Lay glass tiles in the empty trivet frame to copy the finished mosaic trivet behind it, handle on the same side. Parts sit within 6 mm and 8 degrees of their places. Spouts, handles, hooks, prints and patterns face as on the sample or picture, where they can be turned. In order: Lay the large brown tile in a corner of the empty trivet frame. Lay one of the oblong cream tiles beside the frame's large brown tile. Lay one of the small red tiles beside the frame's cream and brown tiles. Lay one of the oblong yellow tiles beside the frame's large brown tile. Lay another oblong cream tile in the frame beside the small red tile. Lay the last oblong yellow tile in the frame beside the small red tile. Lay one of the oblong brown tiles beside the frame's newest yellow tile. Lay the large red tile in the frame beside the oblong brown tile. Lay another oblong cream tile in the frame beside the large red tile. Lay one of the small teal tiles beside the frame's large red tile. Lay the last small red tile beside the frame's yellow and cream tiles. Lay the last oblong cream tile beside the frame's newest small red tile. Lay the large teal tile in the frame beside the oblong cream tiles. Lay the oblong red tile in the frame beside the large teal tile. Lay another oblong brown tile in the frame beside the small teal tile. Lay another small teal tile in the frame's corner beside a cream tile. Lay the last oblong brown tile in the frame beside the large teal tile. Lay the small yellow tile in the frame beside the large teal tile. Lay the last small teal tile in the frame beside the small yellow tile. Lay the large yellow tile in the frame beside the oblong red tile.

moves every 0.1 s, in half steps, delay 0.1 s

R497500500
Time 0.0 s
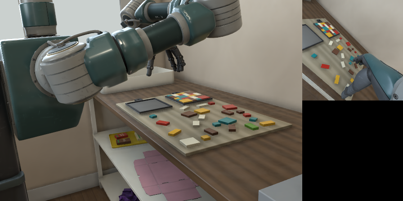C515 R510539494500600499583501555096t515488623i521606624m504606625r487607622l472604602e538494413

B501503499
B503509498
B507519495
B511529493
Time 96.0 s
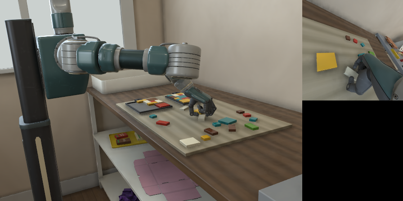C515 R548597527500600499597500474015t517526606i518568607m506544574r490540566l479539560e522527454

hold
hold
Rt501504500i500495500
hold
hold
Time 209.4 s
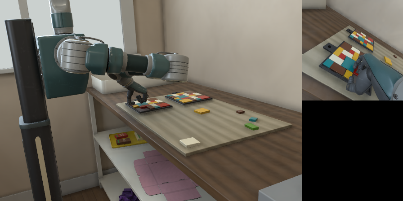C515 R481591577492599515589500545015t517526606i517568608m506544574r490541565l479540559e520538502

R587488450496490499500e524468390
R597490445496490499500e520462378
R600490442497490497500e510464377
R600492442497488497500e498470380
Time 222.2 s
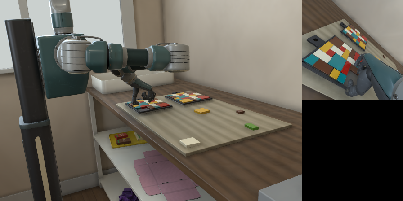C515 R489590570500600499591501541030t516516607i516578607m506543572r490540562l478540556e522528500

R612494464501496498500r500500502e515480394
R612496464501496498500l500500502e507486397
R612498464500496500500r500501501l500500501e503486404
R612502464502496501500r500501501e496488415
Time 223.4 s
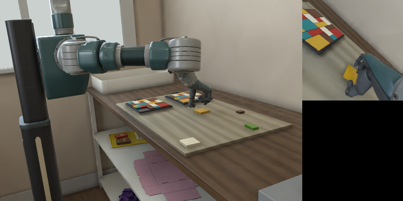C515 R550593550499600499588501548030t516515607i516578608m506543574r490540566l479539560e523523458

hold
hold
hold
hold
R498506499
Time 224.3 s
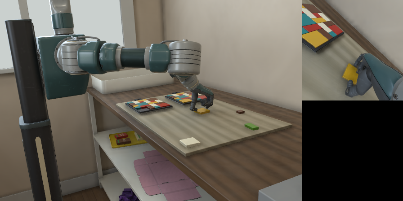C515 R552597550499600499588501548030t516515607i516578608m506543574r490540566l479539560e523525458

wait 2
Rt500503499i500497500
Rt500505499i500495500
hold
Rt500501500i500498500
Rt501505499i501495498m500500498r500500498l500500499
Rt501509498i502491497m500500497r500500497l501500497
Rt501510498i502490497m500500497
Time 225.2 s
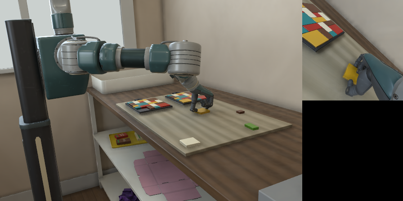C515 R551597550499600499588501548028t516517607i516577608m506543574r490540566l479539559e523525458

Rt500511497i501489496m500500497r500500497
Rm500500497r500500497l501501497
Ri501489497m500500497
Rm500500497r500500497
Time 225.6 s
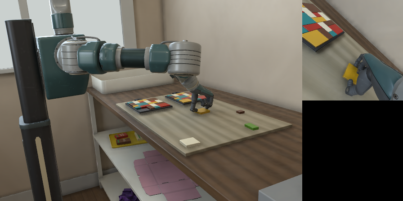C515 R551597550499600499588501548028t516517607i516577608m506543570r490540562l479539556e523525458

Rt500510497m500500497r500500497l500500498
R497496501e500494500
R497486501m500500497r499501498l500500498e501484498
R489474503
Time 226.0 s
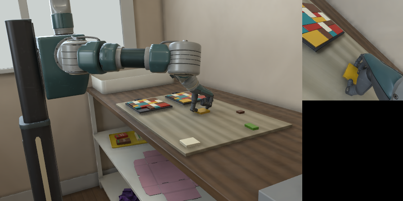C515 R551597550499600499588501548027t517518607i516578608m506543566r491540559l479540553e523525458

R470464507
R448458513i502488496m500501498r500501499l500501499
R423462518500502500500
R403472522
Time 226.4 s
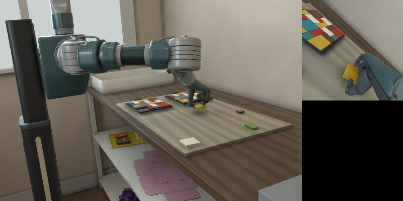C515 R547591551499600500588501547027t517518607i516578608m506544564r490541557l479540552e523521458

R392480524500504500500m500501500r500501499l500501499e507494538
R387486525
R387490527498504499500
R387496527
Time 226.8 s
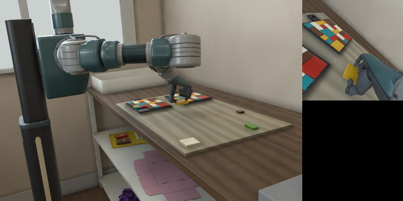C515 R526586556500600500589500545028t517518607i516578608m506545563r490542556l478541551e525520465

R387498527500504500500e501512582
R389500526e498512585
R393504525500502500500e496514587
R405510520498502499500e490522585
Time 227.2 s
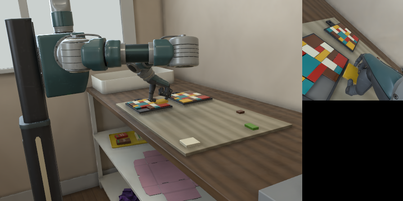C515 R504585561500600500590500543028t517518607i516578608m506545563r490542556l478542551e525522481

R423508518500502500500e485520573
R444512512
R464512508
R482510505
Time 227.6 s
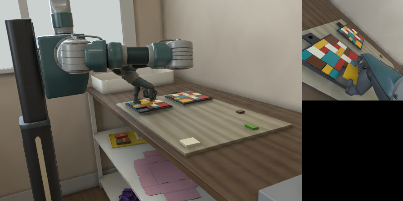C515 R488587565501600500591499542028t517518607i516578608m506545563r490542556l478542551e523526496

hold
hold
hold
R496510499504502501500
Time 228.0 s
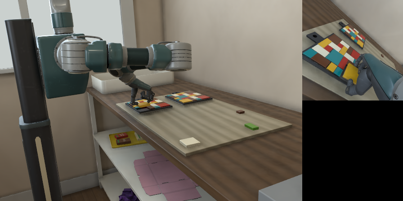C515 R486589565500600500591500542028t517518607i516578608m506545563r490542556l478542551e522528498

R496520499505502504500
R498522499
R499514502502500501500
R499508504
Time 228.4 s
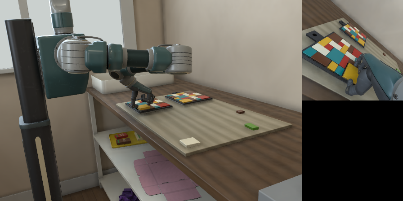C515 R486592565499600502591500541028t517518607i516578608m506545563r490542556l478542551e522530497

R498502506
R498500506
hold
R497504503
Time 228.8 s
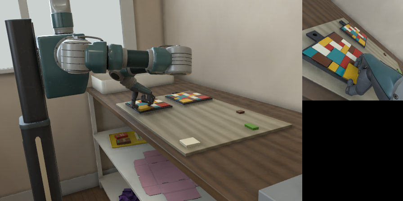C515 R486593566499600503591500541028t517518607i516578608m506545563r490542556l478542551e522531497

R497508501
hold
hold
R497500501t499510497r499501499
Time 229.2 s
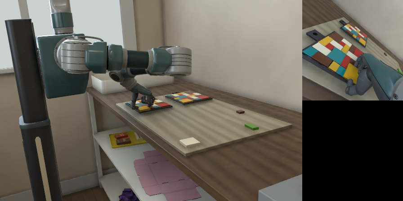C515 R486594566499600503591500541028t517518607i516578608m506545563r490542556l478542551e522532497

hold
hold
Rt500505499i501494499
Rt501500500i500499500r501500500
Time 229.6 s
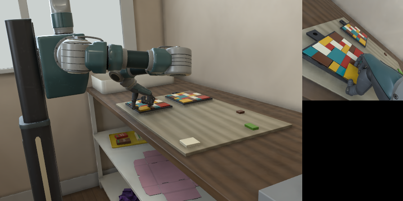C515 R486594566499600503591500541028t516518607i516578608m506545563r489543556l478542551e522532497

Rt501499500i500501502
R497496501t500499500
R498492499
R498490499
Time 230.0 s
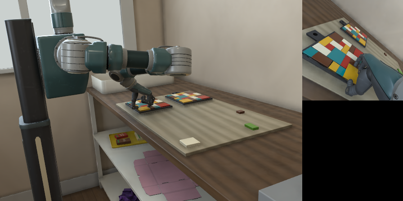C515 R486594566499600503591500541029t517517607i516578610m506545563r491543556l478542551e522532497

R497492501t500498501i500500499m500499505r500498504l500500503
Ri500500498m500498507l500499503
Rt500499500m500498508r499498507l501498506
Rm500500506l500499503
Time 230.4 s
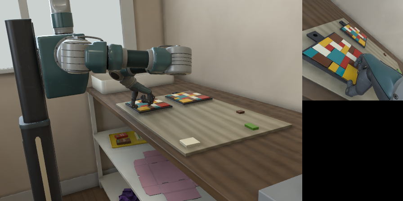C515 R486592566499600503591500541030t516515608i516578609m506543568r491541559l478541553e522531497

Rm500500504r500499504
R498498499m500501503r500500502l500500502
R498490499r500500502e503486499
R500478500r500500502
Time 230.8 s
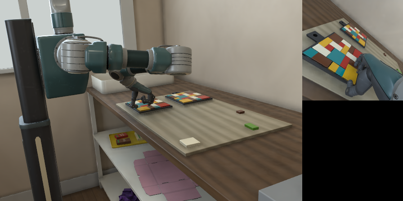C515 R486592566499600503591500541030t516515608i516579608m506543574r490540564l478540557e522531497

R501462496500498500500r500500502l500500502
R509448486500494500500
R523438467499486497500
R538436451499480497500l501499501
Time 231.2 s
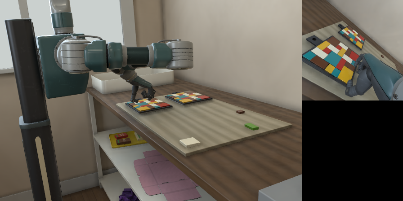C515 R488584564499600503590500544031t516515608i516579608m506544574r490540566l478540559e523526495

R552442435498474499500
R561452425498470499500e499454332
R568464419499466497500e478462319
R568472419499464497500
